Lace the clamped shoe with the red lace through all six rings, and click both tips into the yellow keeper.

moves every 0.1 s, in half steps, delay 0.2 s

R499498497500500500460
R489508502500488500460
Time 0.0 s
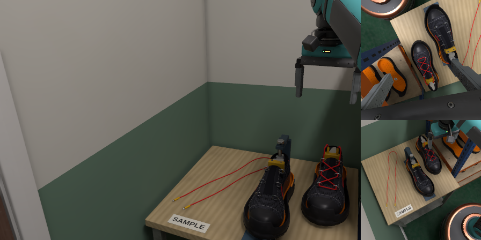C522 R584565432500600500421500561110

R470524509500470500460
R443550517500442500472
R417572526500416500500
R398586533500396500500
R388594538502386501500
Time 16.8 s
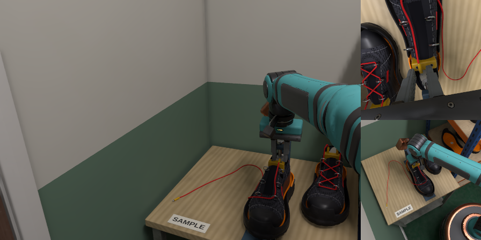C522 R568620460505599512409500541020

R491496474483500508500
hold
hold
hold
R498502496500498500495
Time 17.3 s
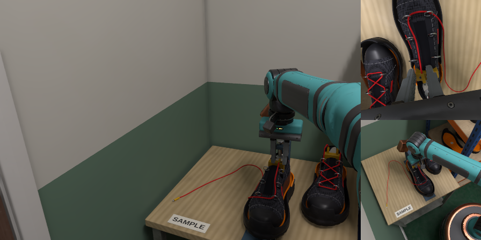C522 R566620455500600500409500541020

R498506496
R498508496
hold
R501500498
hold
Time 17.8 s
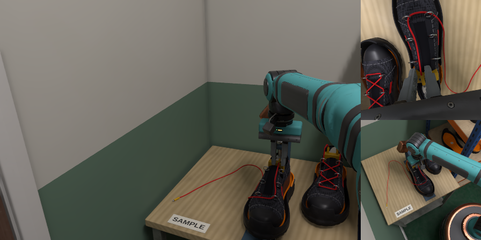C522 R566621455500600499408500540015

R501496498500500500485
hold
hold
hold
R496492492
R490482483503500499500
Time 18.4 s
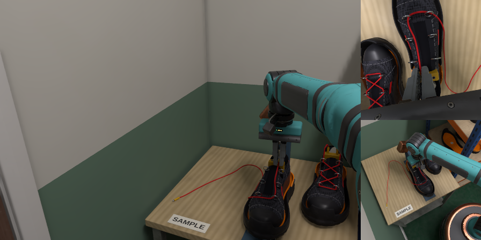C522 R566621455500600499408500540005

R477478466
R460484444506502499500
R443494428506502499500
R432500418507502497500
R434508422507502497500
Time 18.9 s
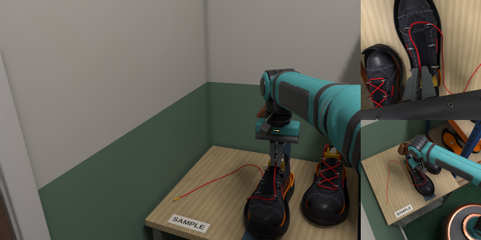C522 R561619450501600501409500541005

R446518437
R462528460504500498500
R476538482503500499500
R488544497
R493544503
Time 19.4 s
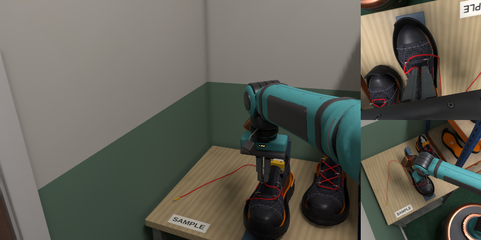C522 R550622437503600505409500541005

R495534504
R497520501
hold
hold
hold
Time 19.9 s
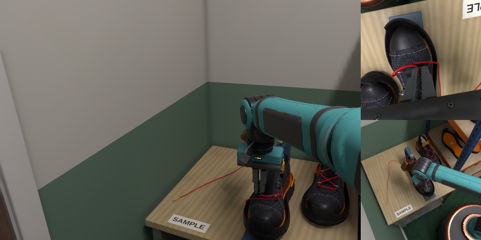C522 R548630437503600506409500541005

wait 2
R504498505504504498500
R507498512511506495500
R506500516518506491500
R508500517525504488500
R508500517528502487500
R509498518525500488500
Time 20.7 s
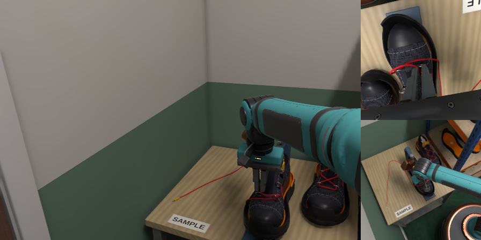C522 R549630439505599510410500544005

R510496517521496490500
R510496517517494492500
R509498511512494493500
R504496505507498497500
hold
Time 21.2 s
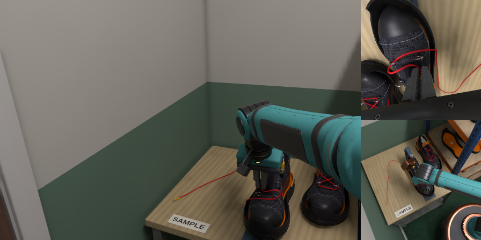C522 R551631443513595527410500543005

R501496498502500501510
R501496498500500500507
hold
hold
hold
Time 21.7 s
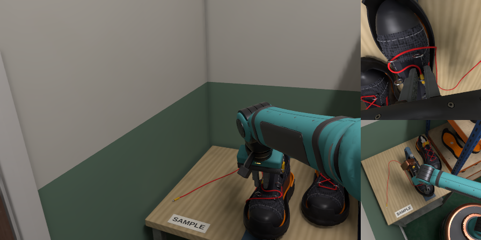C522 R551631444514595529409500542012

R499488494
R497478491
R496468488
R496466488
R502472504503504499500
R511478519504506498503
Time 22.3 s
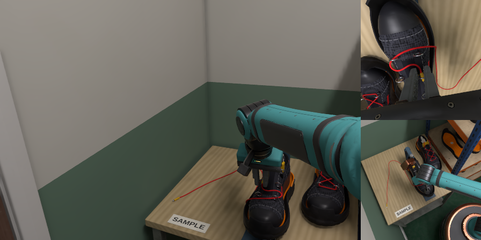C522 R551628443514595529409500542012

R518488531504508498500
R518496531503508499500
R511500519
hold
hold
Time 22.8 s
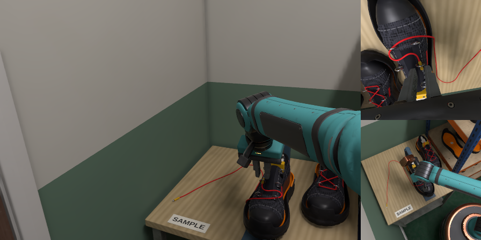C522 R553624447516594530411500546015

hold
hold
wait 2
R502504501493502488497
R501510503487506477500
R501516506484506470500
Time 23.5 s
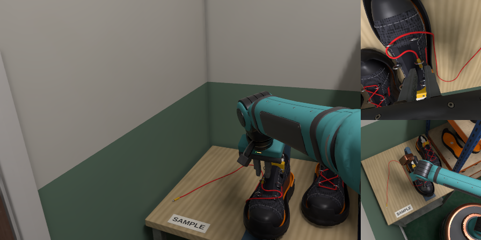C522 R553625448516594530412500547015

R502518504486506474500
R504516501492504483500
R504512498
R502508497498500496500
R501502498
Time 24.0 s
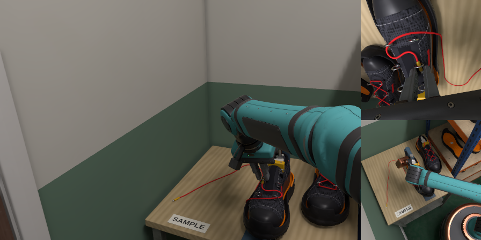C522 R554629450533592521415519549012

hold
hold
hold
R501498496502500501488
hold
hold
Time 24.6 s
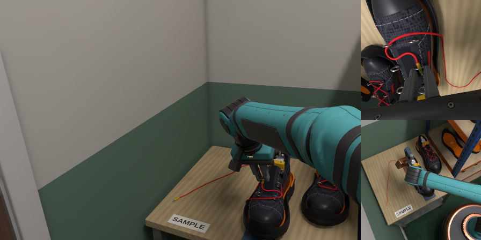C522 R554630450534592520415520549012

R502498497
R502494501501500498500
R504488508504500498500
R506478509507498500500
R506470506508498506500
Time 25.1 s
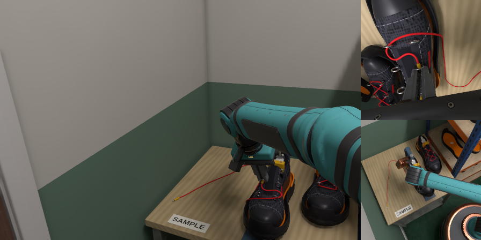C522 R554629450533592521415520549005

R509460504506498516500
R516450506503502528500
R530446520495506535500
R542454538485514536500
R551470556484516528500
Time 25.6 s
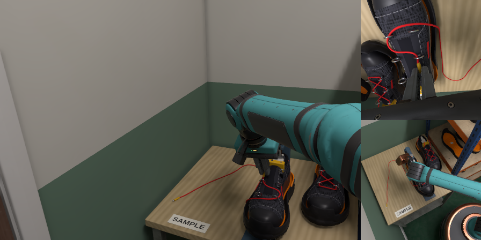C522 R556624452527593525414512549005

R545490559486512517500
R532502546
R518510524
R507510507
hold
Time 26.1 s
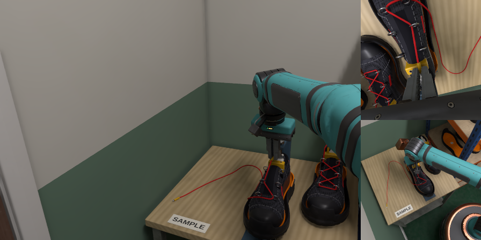C522 R564619462510598514417500556005

R501502498
hold
R499500497500500500510
R499498497500500500508
hold
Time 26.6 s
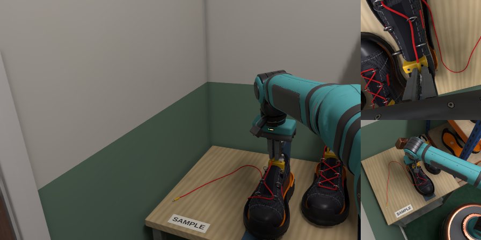C522 R565620463510598514417500556005

hold
R497496491495500504507
R489494481487500508500
R483492472481500514500
R479492467477500516500
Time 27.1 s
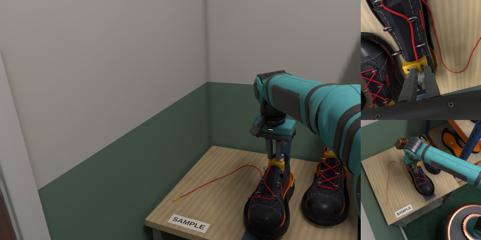C522 R565620463510599514417500556020

R483494472481500514500
hold
hold
hold
hold
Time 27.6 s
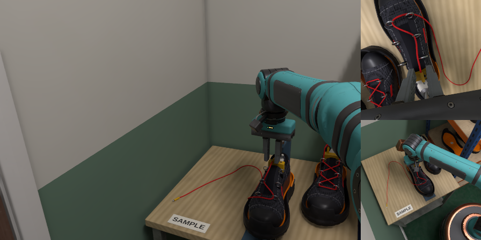C522 R562620458501600501417500556020

R501502496500498500495
R499506494499496502500
R499506494
hold
hold
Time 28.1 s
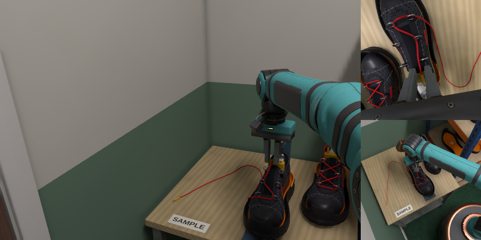C522 R561621457500600500416500555015

R501498498500500500485
hold
hold
hold
R499496494
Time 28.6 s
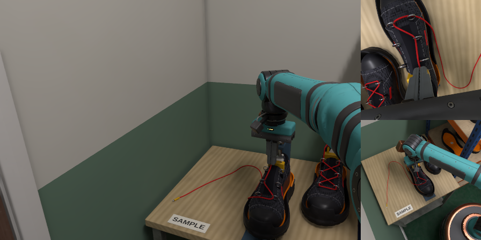C522 R562621457500600499416500554000

R497486486
R495478472503498499500
R492480447505496496500
R492492422508494496500
R496508420508494496500
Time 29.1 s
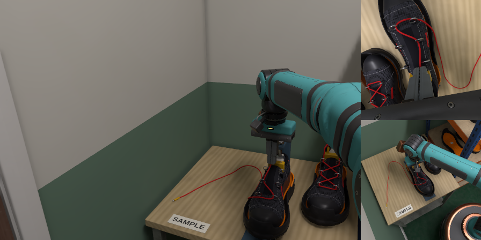C522 R561619455500600500416500554000

R501520431508494496500
R507530457
R513532477504496498500
R511524491
hold
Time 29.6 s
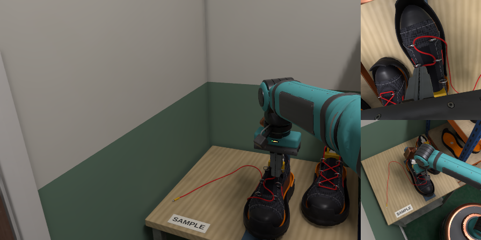C522 R561622442503600505414500551000

hold
R501498498
hold
hold
hold
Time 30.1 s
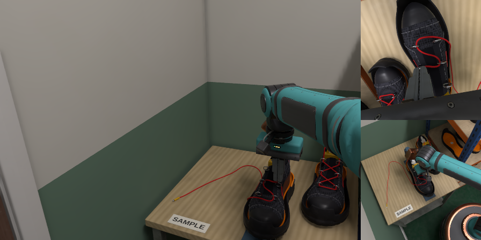C522 R562625441503600506413500550000

hold
R504480505504500498522
R508464513509498494500
R517452526518496491500
R520454531523494487500
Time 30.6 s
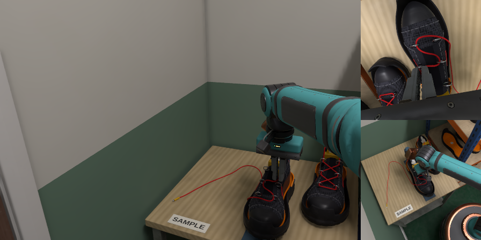C522 R562624442504600507413500550016

R516468523518494491500
R509482511
R503492502504498498500
hold
hold
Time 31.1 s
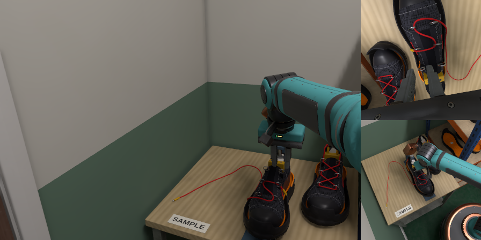C522 R565617447510598518412500547022

hold
hold
R502502494502522508495
R504504491503544517500
R506506484505570525500
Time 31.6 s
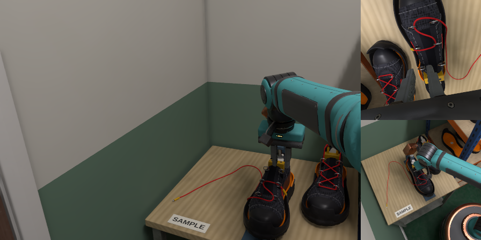C522 R565617447510598518412500547020

R507506483504586529500
R508508481505594532500
R508508481505598535500
R510508482505598535500
R507510483505598535500
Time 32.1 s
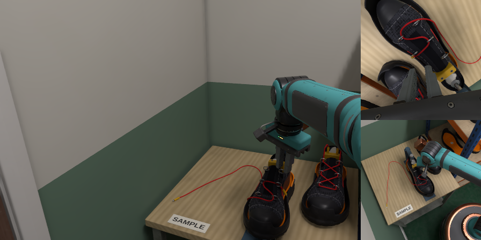C522 R566619444501598518451484586017

R508524484504592534500
R508536484502584530500
R508546484499570526500
R507544486498554521500
R504530491498534513500
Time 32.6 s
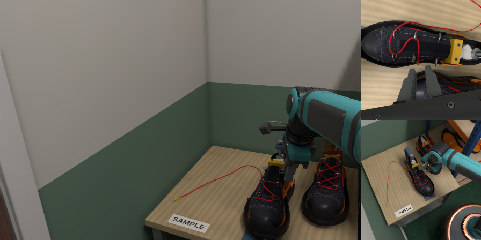C522 R568624441491597524520478595017

R502514494
hold
hold
hold
R502512501
R501524506501500498500
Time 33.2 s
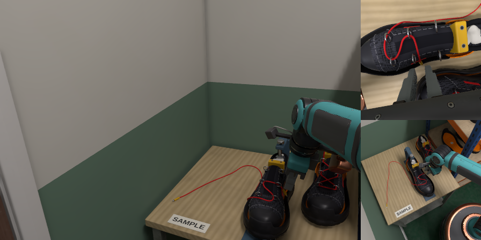C522 R569629440489596525541481589017

R500530507
R498524506
R496518502
R496516502
R496510502
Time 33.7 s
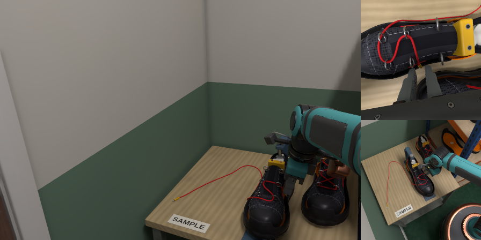C522 R569634441489596526540481589017

hold
hold
R499498497500498500483
hold
hold
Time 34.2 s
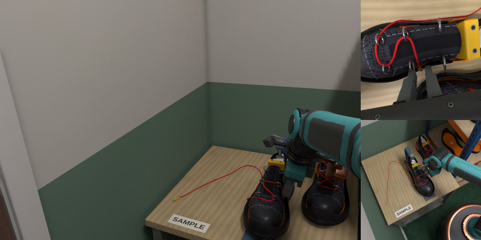C522 R568636442489596526540481589017

hold
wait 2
R505488496
R509478494502498497500
R508464496506486487500
R503456499511472476500
